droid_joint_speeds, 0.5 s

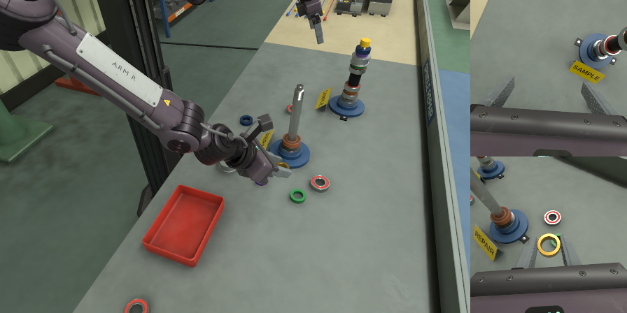R joints 56 60 -110 88 4 11 -120, 497 -208 942, 46 61 -64, 80 -60 0, 36. L joints -18 -1 9 122 49 -83 -28, 380 363 1021, 30 17 -94, 50 -87 0, 110. Torso joints 945. Base. Camera 648 -691 1477, -35 61 -71, 88 48 -1

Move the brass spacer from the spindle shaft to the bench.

[-0.40, -0.41, 0.07, -0.95, 0.29, 0.47, 0.06, 0.99, 0.00, 0.00, 0.00, 0.00, 0.00, 0.00, 0.00, 0.00, 0.000, 0.000, 0.000, 0.000]
